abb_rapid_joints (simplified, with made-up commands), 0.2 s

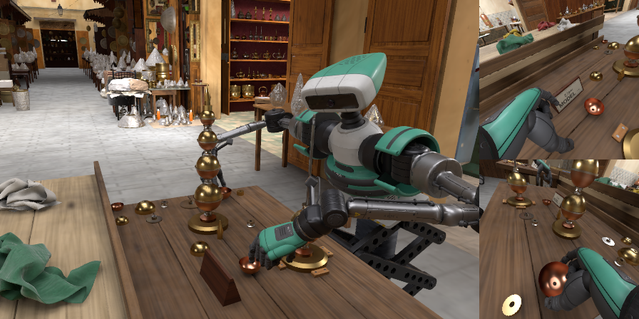R joints 114 96 -105 97 134 -71 -54, 431 -395 33, -32 27 -91, 64 77 0, 46, tips 15 5 125, 15 88 126, 7 43 71, -10 40 64, -21 39 57. L joints 105 80 -83 111 105 -49 13, 561 232 112, -15 -39 -91, -94 35 0, 50, tips 15 -2 125, 15 -91 126, 7 -44 74, -10 -40 66, -21 -39 59. Torso joints 68. Base. Camera 950 877 578, -41 -87 -29, -91 42 2
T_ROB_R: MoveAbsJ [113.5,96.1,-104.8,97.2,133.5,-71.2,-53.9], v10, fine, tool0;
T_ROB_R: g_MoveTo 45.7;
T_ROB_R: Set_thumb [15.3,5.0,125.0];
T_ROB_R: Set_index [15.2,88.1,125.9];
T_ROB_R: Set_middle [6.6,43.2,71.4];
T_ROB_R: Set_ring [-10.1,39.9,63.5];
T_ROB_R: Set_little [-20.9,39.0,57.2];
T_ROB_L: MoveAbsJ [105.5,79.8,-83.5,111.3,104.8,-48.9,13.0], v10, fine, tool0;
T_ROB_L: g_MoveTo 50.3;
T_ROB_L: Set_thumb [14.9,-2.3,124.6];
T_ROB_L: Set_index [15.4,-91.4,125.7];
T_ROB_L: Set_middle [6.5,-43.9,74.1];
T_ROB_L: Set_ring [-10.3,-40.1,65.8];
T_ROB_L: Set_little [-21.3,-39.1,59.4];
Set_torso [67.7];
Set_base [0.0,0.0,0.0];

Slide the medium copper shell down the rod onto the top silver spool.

T_ROB_R: g_MoveTo 30.0;
T_ROB_R: Set_thumb [16.1,17.5,124.8];
T_ROB_R: Set_index [15.9,76.4,125.7];
T_ROB_R: Set_middle [6.6,43.2,68.4];
T_ROB_R: Set_ring [-10.2,40.0,61.4];
T_ROB_R: Set_little [-19.9,38.9,54.2];
T_ROB_L: g_MoveTo 50.2;
T_ROB_L: Set_thumb [15.0,-2.4,124.7];
T_ROB_L: Set_index [15.5,-91.6,125.7];
T_ROB_L: Set_middle [6.6,-43.9,74.2];
T_ROB_L: Set_ring [-10.4,-40.3,65.9];
T_ROB_L: Set_little [-21.7,-39.6,59.0];
Set_base [0.1,0.1,0.0];
